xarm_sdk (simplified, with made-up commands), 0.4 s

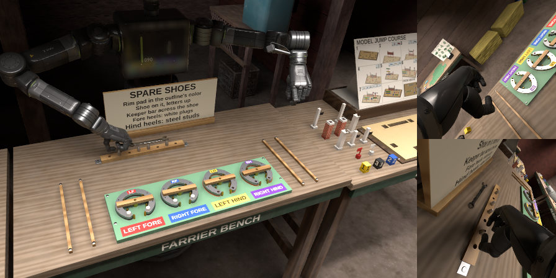R 273 -228 39, 0 0 -100, 0 100 0, 10, tips 18 29 106, 18 65 108, 6 44 74, -10 41 66, -22 39 60. L 522 363 302, 1 -1 -100, -94 34 -1, 14, tips 18 -26 106, 17 -68 108, 6 -43 74, -10 -40 66, -21 -39 60. Base. Camera 1396 -405 920, -72 37 -59, 40 91 7
right.set_servo_cartesian([272.8, -227.8, 38.9, -179.9, -0.2, -179.8])
right.set_gripper_position(91)
right.move_thumb(17.9, 28.9, 106.1)
right.move_index(17.8, 64.8, 107.9)
right.move_middle(6.3, 43.5, 73.9)
right.move_ring(-9.7, 40.5, 65.5)
right.move_little(-21.7, 39.3, 59.7)
left.set_servo_cartesian([521.9, 363.2, 301.5, -179.5, -0.3, -109.8])
left.set_gripper_position(128)
left.move_thumb(17.5, -26.2, 106.3)
left.move_index(17.4, -67.8, 107.8)
left.move_middle(6.1, -43.3, 73.9)
left.move_ring(-9.6, -40.3, 66.0)
left.move_little(-21.1, -39.2, 59.7)
base.move(0.0, 0.0, 0.0)

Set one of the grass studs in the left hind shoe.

right.set_servo_cartesian([274.1, -227.5, 17.1, -179.9, -0.1, -179.8])
right.set_gripper_position(94)
right.move_thumb(17.9, 29.0, 106.0)
right.move_index(17.8, 64.7, 107.9)
right.move_middle(6.3, 43.6, 73.8)
right.move_ring(-9.7, 40.5, 65.7)
right.move_little(-21.6, 39.3, 59.8)
left.set_servo_cartesian([521.8, 363.1, 301.6, -179.5, -0.3, -109.8])
left.move_thumb(17.5, -25.8, 106.4)
left.move_index(17.3, -67.1, 107.8)
left.move_middle(5.7, -43.4, 73.6)
left.move_ring(-9.7, -40.4, 65.4)
left.move_little(-21.1, -39.2, 59.1)
base.move(0.0, -0.1, 0.0)
